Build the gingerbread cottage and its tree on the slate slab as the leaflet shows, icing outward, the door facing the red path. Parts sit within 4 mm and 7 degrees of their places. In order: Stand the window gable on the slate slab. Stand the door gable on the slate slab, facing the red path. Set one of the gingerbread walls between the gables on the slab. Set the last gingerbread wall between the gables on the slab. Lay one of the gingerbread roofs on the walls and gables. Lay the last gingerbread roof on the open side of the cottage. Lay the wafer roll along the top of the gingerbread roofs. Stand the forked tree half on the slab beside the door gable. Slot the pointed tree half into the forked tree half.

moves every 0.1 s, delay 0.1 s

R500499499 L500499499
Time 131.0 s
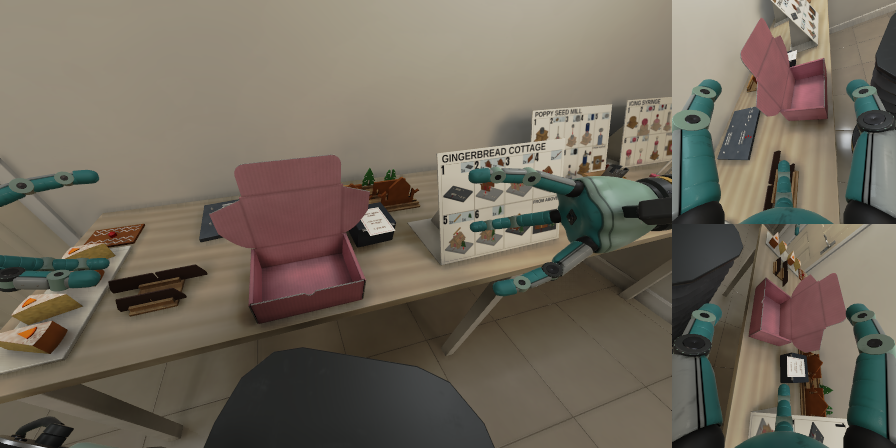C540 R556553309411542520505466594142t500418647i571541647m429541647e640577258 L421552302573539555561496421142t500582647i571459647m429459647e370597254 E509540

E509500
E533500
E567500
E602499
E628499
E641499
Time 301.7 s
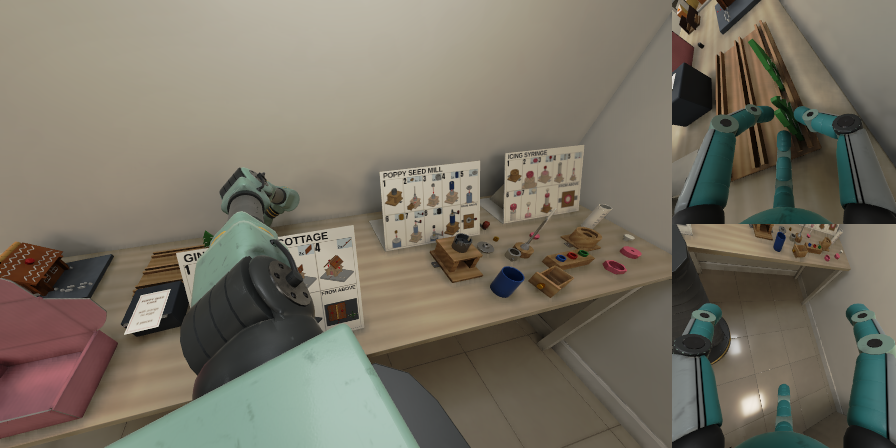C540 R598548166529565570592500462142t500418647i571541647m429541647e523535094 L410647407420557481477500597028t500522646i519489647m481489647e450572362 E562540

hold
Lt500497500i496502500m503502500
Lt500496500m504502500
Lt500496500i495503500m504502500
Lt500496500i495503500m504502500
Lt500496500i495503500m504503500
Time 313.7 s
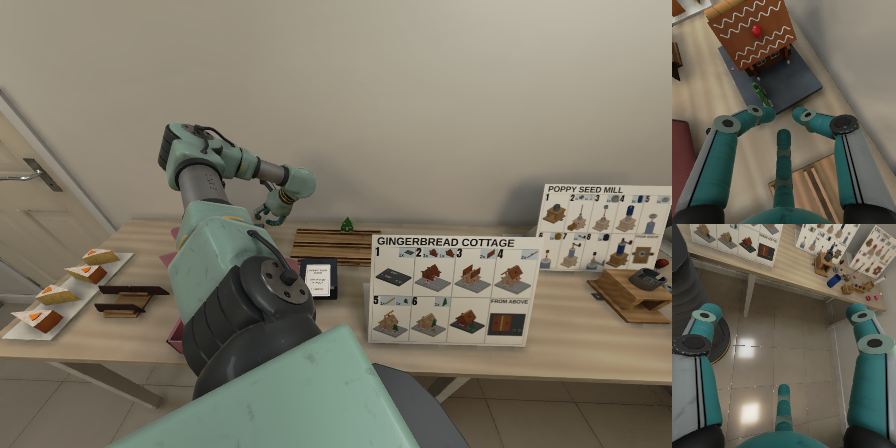C540 R598548166529565570592500462142t500418647i571541647m429541647e523535094 L444623408439575527508472596024t500520647i517490647m483490646e432545354 E562540

L558491519502511479500e501510502
L558491519499511479500e505508504
L560491519496510479500
L562492518493508479500
L564492517491506480500
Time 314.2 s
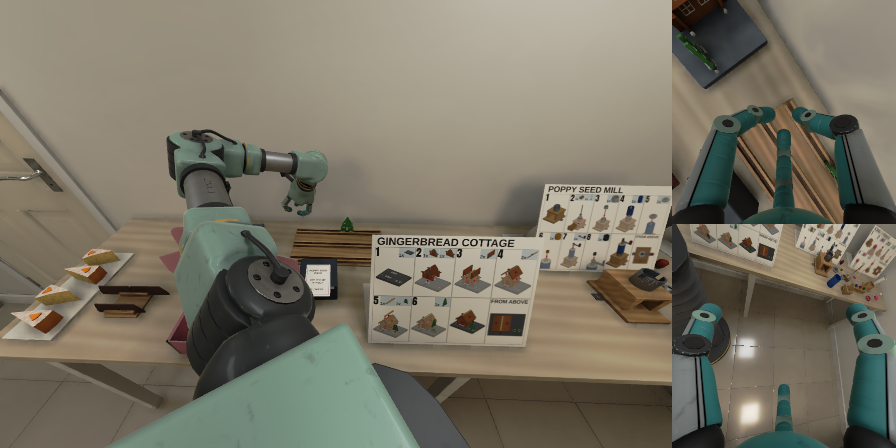C540 R598548166529565570592500462142t500418647i571541647m429541647e523535094 L468621416467588535513468594024t500520647i517490647m483490646e434548356 E562540

L565491514488503482500
L566492511487501484500
L566495507485499488500
L563500504485497490500
L552509501485496493500
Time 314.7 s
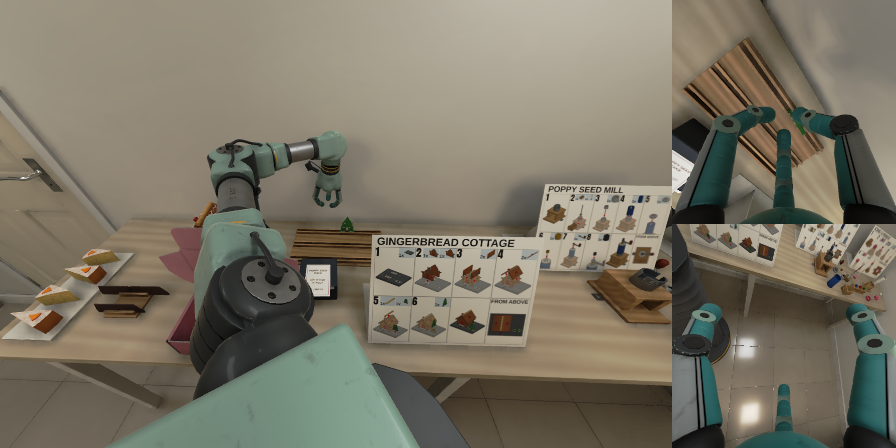C540 R598548166529565570592500462142t500418647i571541647m429541647e523535094 L497618422493598519510481598024t500520647i517490647m483490646e449558363 E562540

L538518499487495496500
L522521498490496498500
L510518498494497499500
L502510499497498499500
L499504499
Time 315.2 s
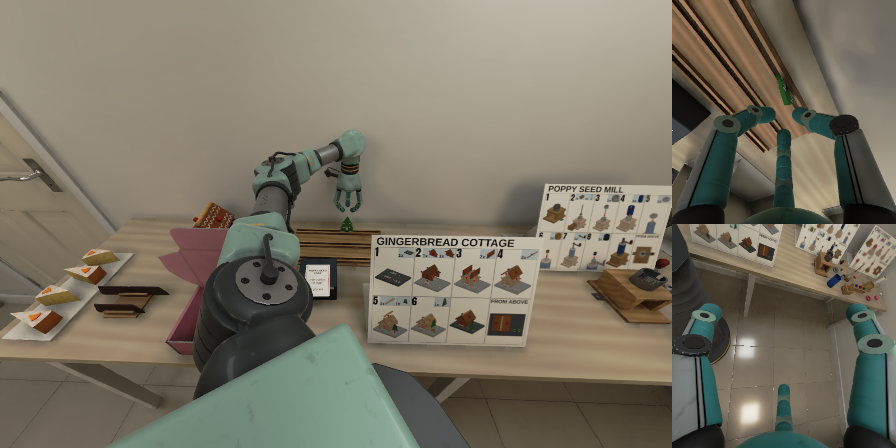C540 R597548166529565570592500462142t500418647i571541647m429541647e522535094 L513626422499600500503500600024t500520647i517490647m483490646e468567368 E562540

hold
hold
hold
L499503499
L499509499501500500500
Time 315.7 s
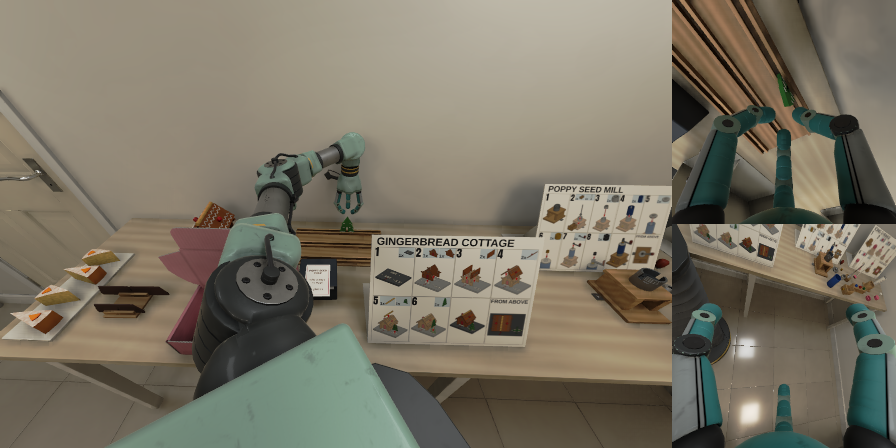C540 R597548166529565570592500462142t500418647i571541647m429541647e522535094 L513627422500600499503501600024t500520647i517490647m483490646e469567368 E562540

L498519499
L498525499
L498527499
L499524500
L499518500
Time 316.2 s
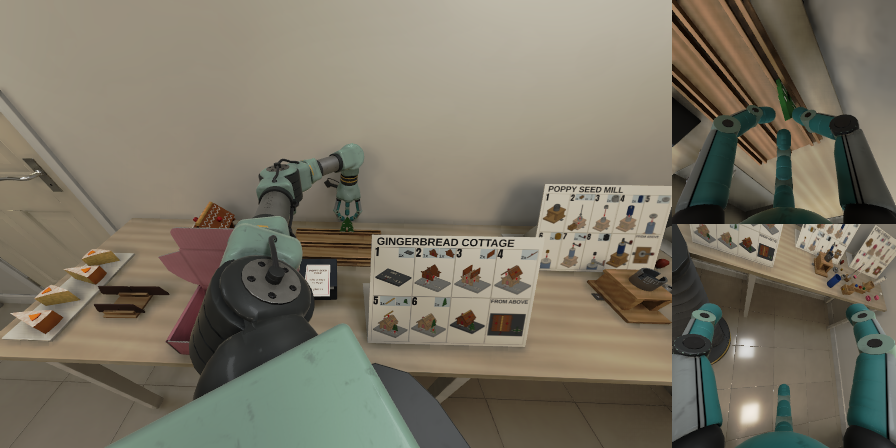C540 R597548166529565570592500462142t500418647i571541647m429541647e522535094 L513636422499600500503500600024t500520647i517490647m483490646e469570367 E562540

L499512499
L499506499
hold
hold
Lt500496500i496502500m503502500
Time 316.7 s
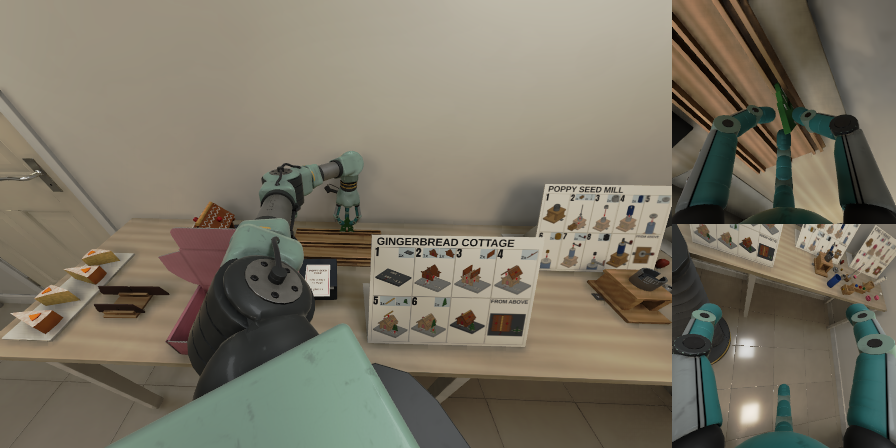C540 R597548166529565570592500462142t500418647i571541647m429541647e522535094 L512641422500600500503500600024t500520647i517490647m483490646e470573367 E562540

Lt500495500i495503500m504502500
Lt500495500m504502500
Lt500495500i495503500m504503500
Lt500495500i495503500m504503500
Lt500500499i499501500m502502500
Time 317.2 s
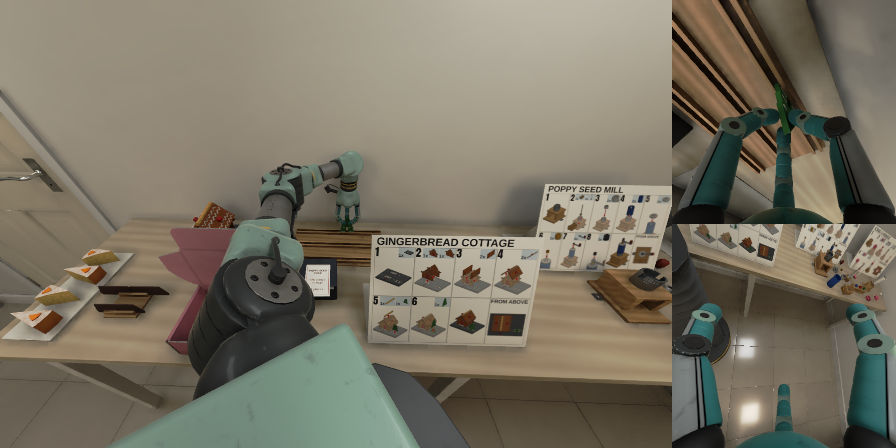C540 R597548166529565570592500462142t500418647i571541647m429541647e522535094 L512641422500600500503500600013t500514647i512493647m487492647e470573367 E562540

Lt500491495i489507493m510506494
Lt500483490i480512485m519512486
Lt500477486i474516479m524515480
Li481515484m519514485
Lt500478487m520514484
Li483515485
Li483516485
hold
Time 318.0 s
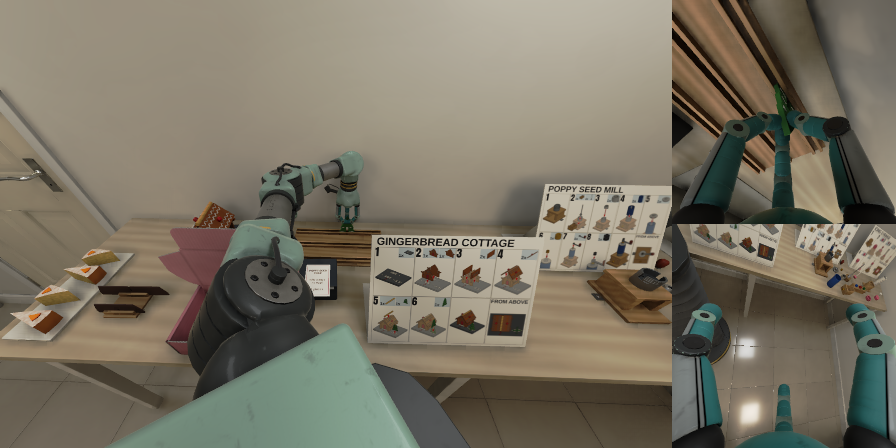C540 R597548166529565570592500462142t500418647i571541647m429541647e522535094 L512641422500600500503500600003t500512646i505494644m494494643e470573367 E562540

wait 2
L499493499i484517485
L499486499
L498475498500498500500
L495468497500496500500
L480461495500491500500t499479487i485517486
L464459492500486499500
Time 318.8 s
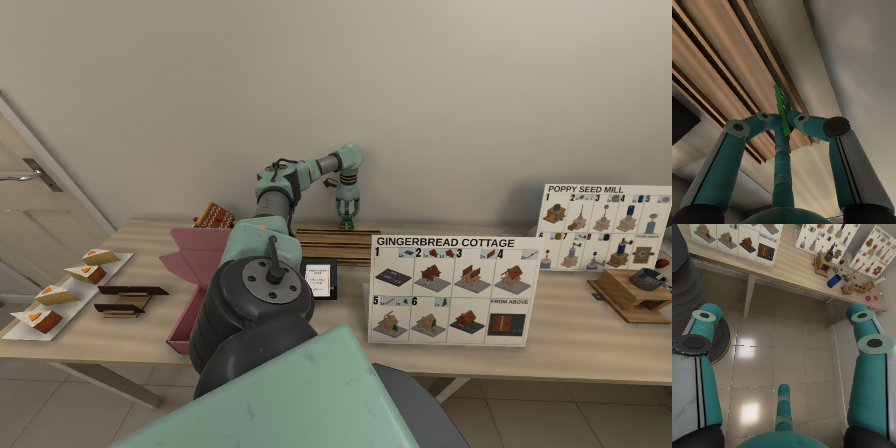C540 R597548166529565570592500462142t500418647i571541647m429541647e522535094 L511631421500600500498500600003t500512646i506495644m495494643e466568367 E562540

L447465489500481500500
L440474486500479500500
L441484486500477500500t499478487i485518486
L445488487499476500500
L451491488499476500500
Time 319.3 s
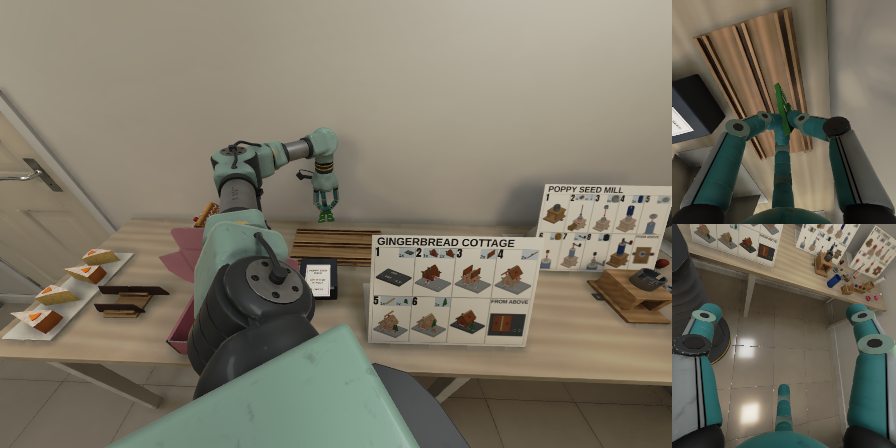C540 R598548166529565570592500462142t500418647i571541647m429541647e523535094 L488621417500600501467499594002t500512646i506495644m495494643e444555361 E562540

L455491489499476500500e467480483
L458492490500476500500t499478486i486519486e471481483
L460492490500476499500t499478486
L460493490500476500500t499478486
L461493490499476500500t499478486
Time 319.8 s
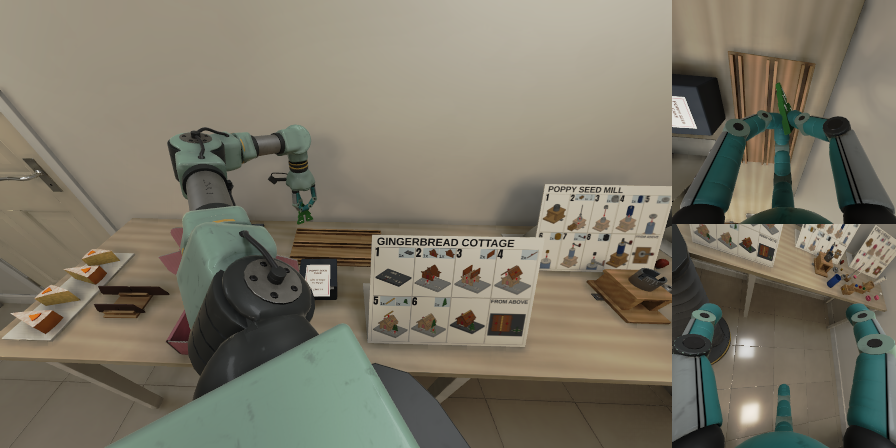C540 R598548166529565570592500462142t500418647i571541647m429541647e523535094 L471618413500600500439500579002t500512646i506496644m495494643e434548356 E562540

L461492491499476500500t499478487i486518487
L462492491499476500500t499478487
L461492491500476500500t499478487i486518487
L460492490500476500500t499478486m517514485
L458492490500476500500t499478486
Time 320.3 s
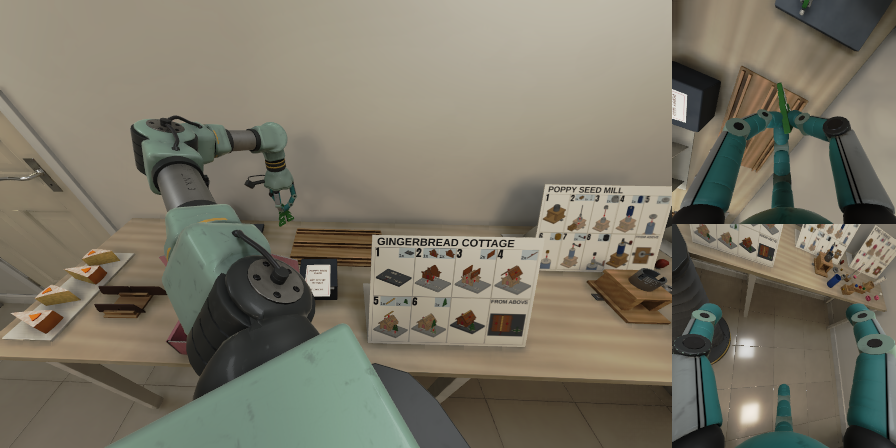C540 R598548166529565570592500462142t500418647i571541647m429541647e523535094 L452616409500600500413500549003t500512646i508497645m497494643e424539347 E562540

L455492489500476500500t499477486m516515485
L451491489500476500500t499477486m515515485
L446491488500476500500t499477486
L441493488500477500500t499477486i486516487m515516485
L440497488500479500500t499477486
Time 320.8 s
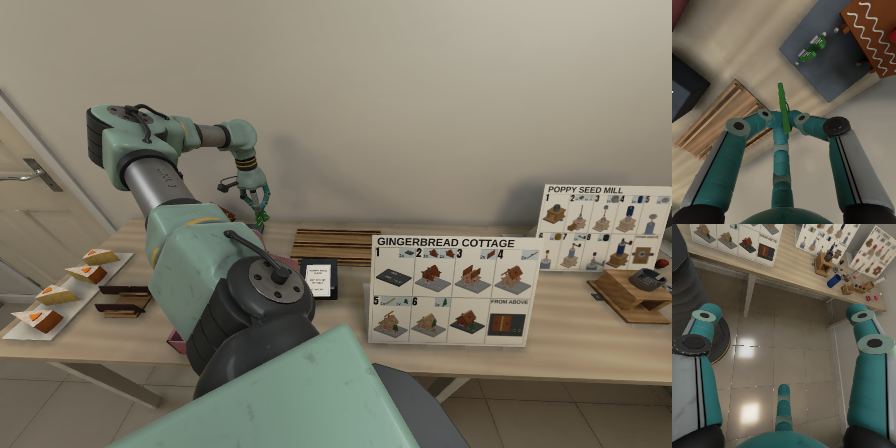C540 R598548166529565570592500462142t500418647i571541647m429541647e523535094 L431613404500600500401501514002t500512646i508497645m497494643e417533338 E562540

L447507490500483500500t499477486i486516488
L460515492500487500500t499477486
L475520495499491501500t499477486
L489518498500494501500
L497511499500497501500
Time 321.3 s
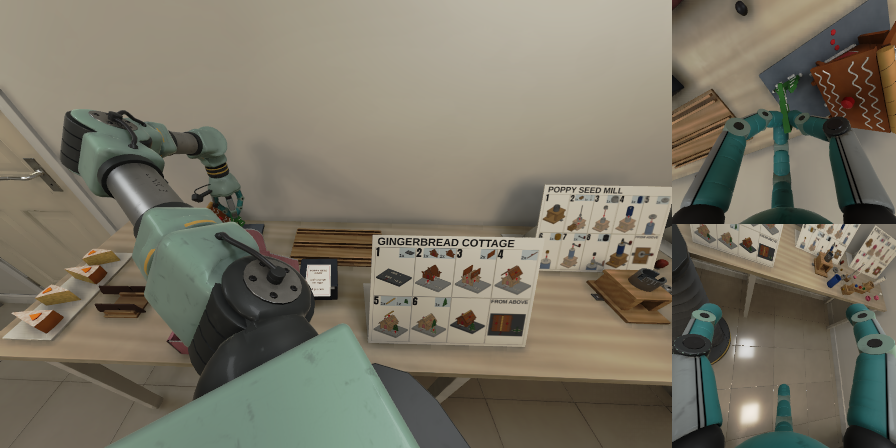C540 R598548166529565570592500462142t500418647i571541647m429541647e523535094 L414619401501600499400501495002t500512646i508497645m497494643e414535336 E562540

Lt499477486i487515489m515517485
hold
hold
L500499500500497501500
L500499500499494501500t499477486m514518484
L501500501499489502500
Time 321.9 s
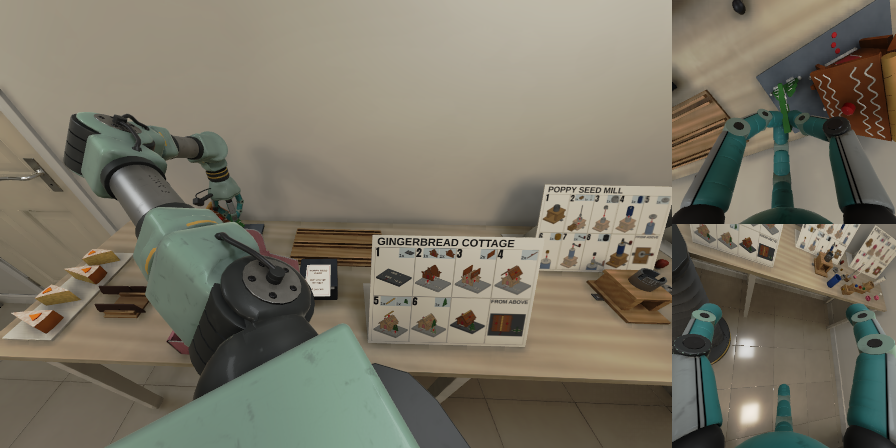C540 R598548166529565570592500462142t500418647i571541647m429541647e523535094 L414620401500600500400500493003t500512646i508497645m497494643e414535336 E562540

L501500501498486503500
L501500501498483504500t499477486i488514490m514519484
L501500501497482504500
L501500501497484503500
L501501501497487502500
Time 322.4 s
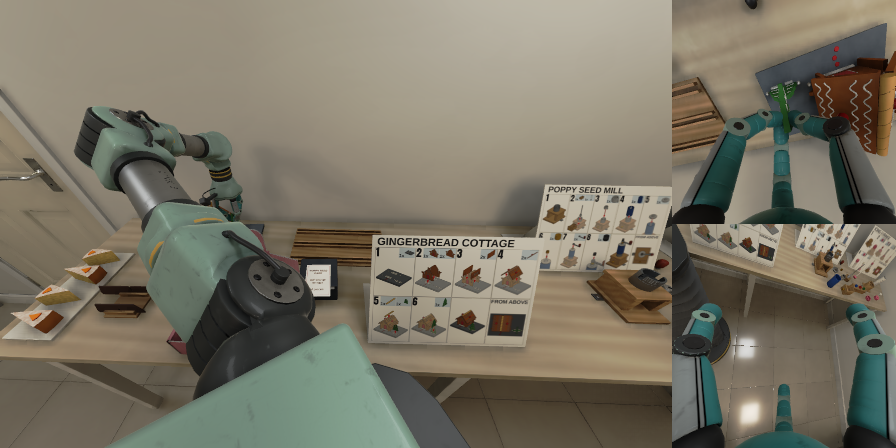C540 R598548166529565570592500462142t500418647i571541647m429541647e523535094 L414621401496600496404495472002t500512646i508497645m497494643e417534339 E562540

L500501500498490502500
L499500500499493501500
L500499500500496501500t499477486i489514491m514520484
hold
hold
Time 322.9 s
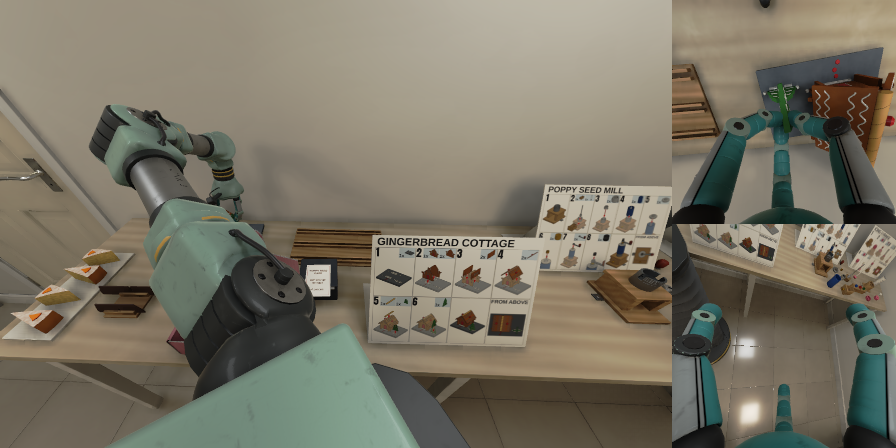C540 R598548166529565570592500462142t500418647i571541647m429541647e523535094 L414621402495600493409492459002t500512646i508497645m497494643e420534342 E562540

hold
L501499498500501500500
L501499498500502500500t499477485i489513491m513521483
L501501498
L501504498
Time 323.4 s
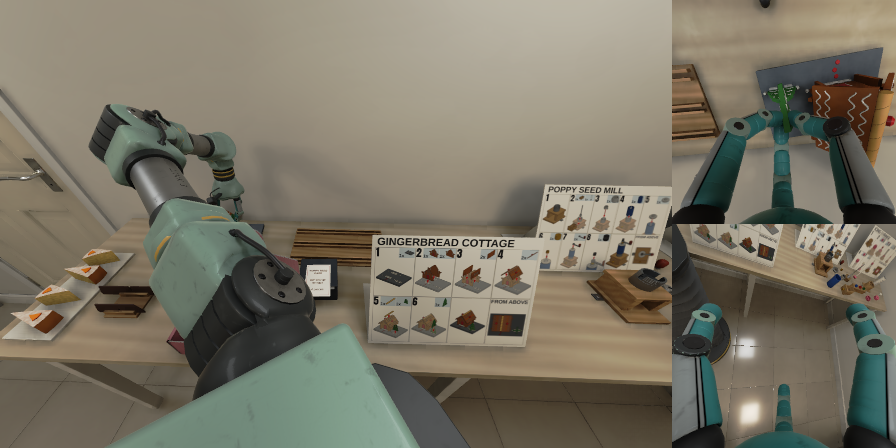C540 R598548166529565570592500462142t500418647i571541647m429541647e523535094 L414621401494600493409492460002t500513646i508497645m497495642e420534342 E562540

L501509499500501501500i490512492
L501512499
L501513499
L500512499
L500509499
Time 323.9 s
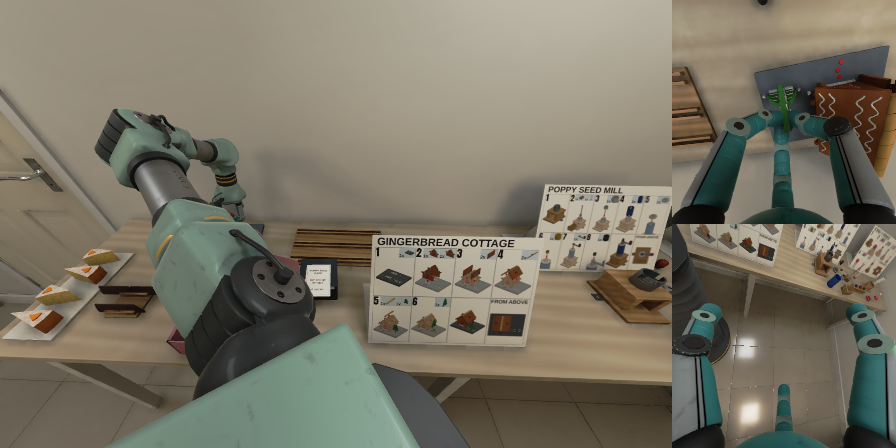C540 R598548166529565570592500462142t500418647i571541647m429541647e523535094 L414626401493599493409491461003t500513646i508497645m497495642e420536343 E562540

L500506499
hold
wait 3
L500499499
L500500499500501499500
L500502499
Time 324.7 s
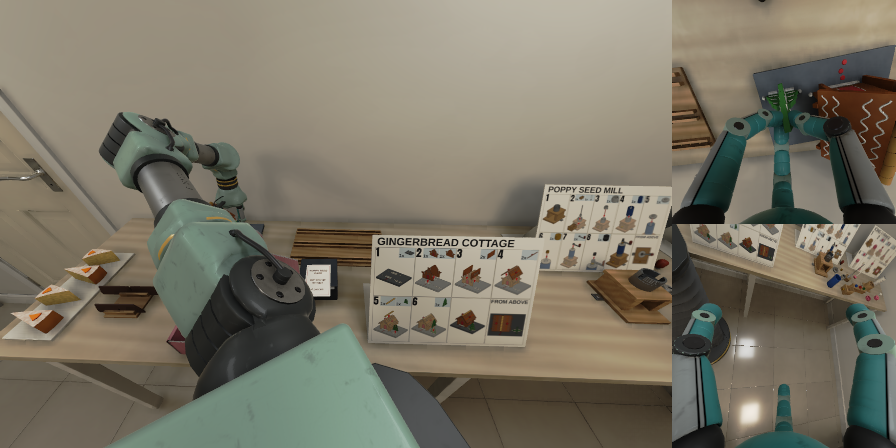C540 R598548166529565570592500462142t500418647i571541647m429541647e523535094 L414629401493600493409491461003t500513646i508497645m497495642e420538343 E562540

L500504500
L500505500
L501505500
L501504499i490511493m513522483
L501504499
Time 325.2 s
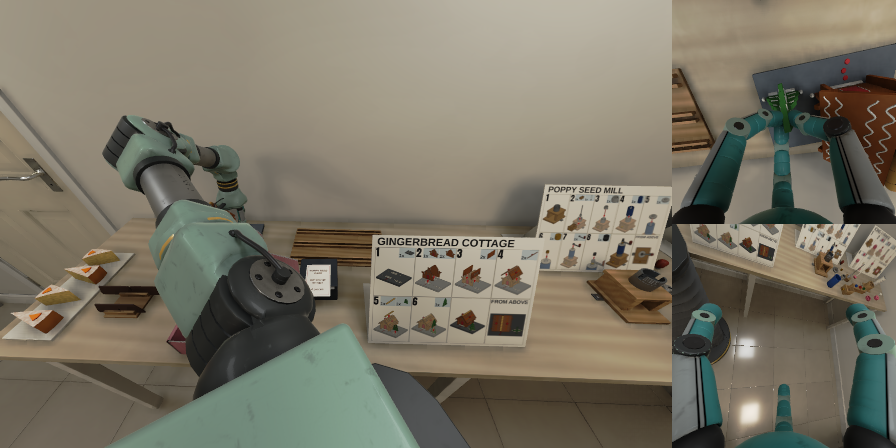C540 R598548166529565570592500462142t500418647i571541647m429541647e523535094 L414631401494600493408492462003t500513646i508497645m497495642e421539344 E562540

L500504499
L500504499
L500505499
L500505499
L500505499
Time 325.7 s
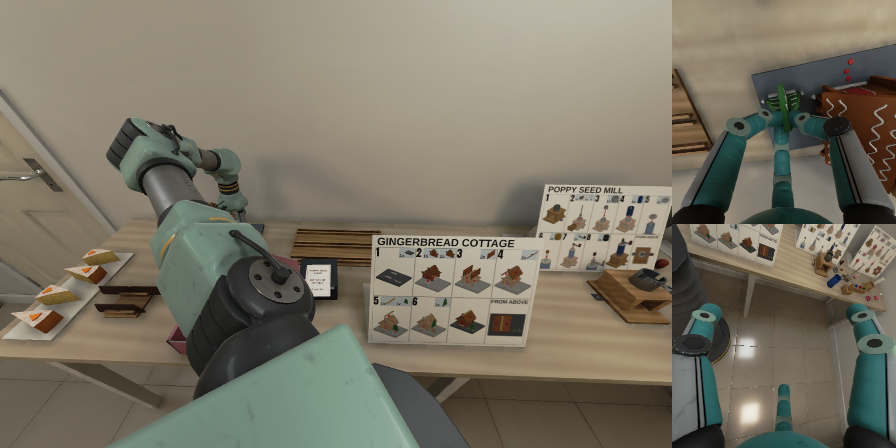C540 R598548166529565570592500462142t500418647i571541647m429541647e523535094 L414634401494600493408492461002t500513646i508497645m497495642e421541345 E562540

L500504499
L501504499
L501504500
L500505500
L500504500
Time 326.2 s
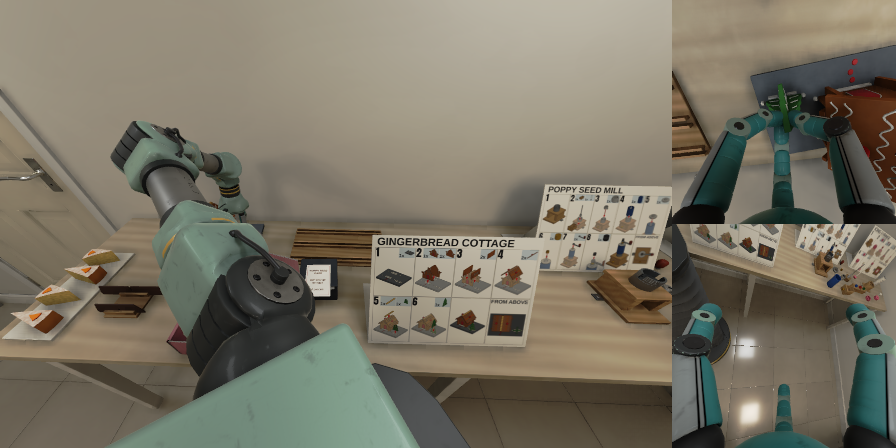C540 R598548166529565570592500462142t500418647i571541647m429541647e523535094 L414636401494600493408492461002t500513646i508497645m497495642e421542345 E562540

L500503499
hold
hold
hold
Lt500482490i492508495m513515487
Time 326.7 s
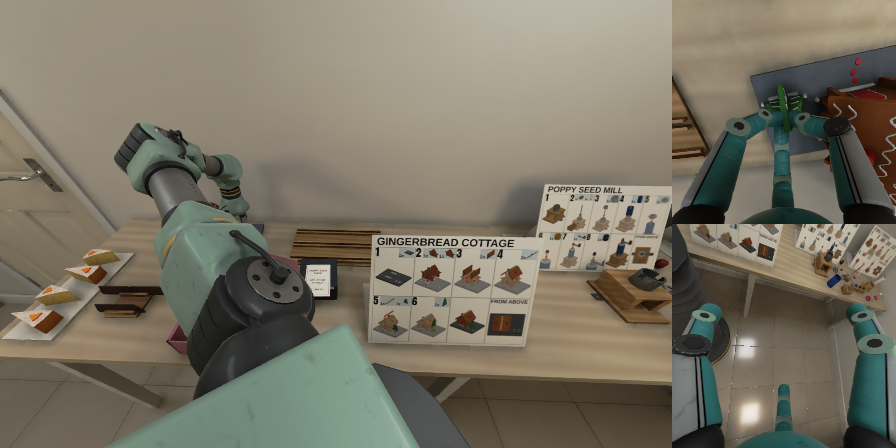C540 R598548166529565570592500462142t500418647i571541647m429541647e523535094 L414637401494600493408492461003t500513646i508497645m497495643e421542346 E562540

Lt500494497i497503499m504506497
Lt500501500i501500500m499500500
Lt500502500i502499500m498499500
Lt500502500i503498500m497499500
Lt500503499i504498500m497498500
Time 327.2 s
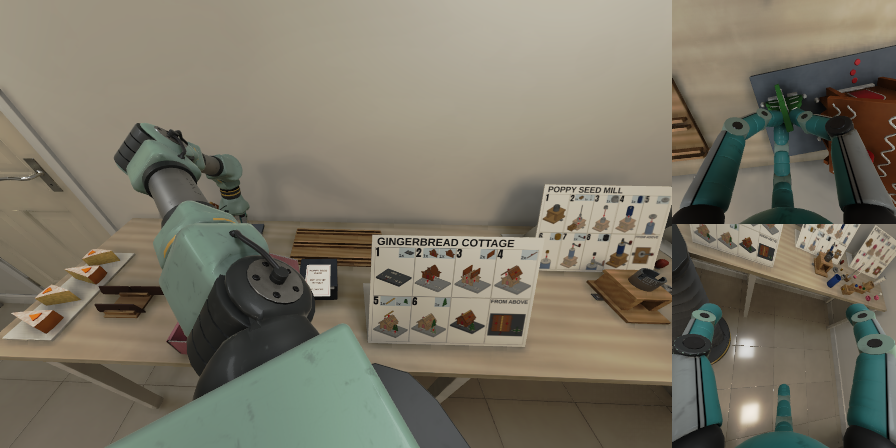C540 R598548166529565570592500462142t500418647i571541647m429541647e523535094 L414637401494600493408492461007t500516647i509496645m495493643e422542346 E562540

Lm497499500
Li504498501m497499500
Lt500499500
Li501500500m499500500
hold
Lm501500500
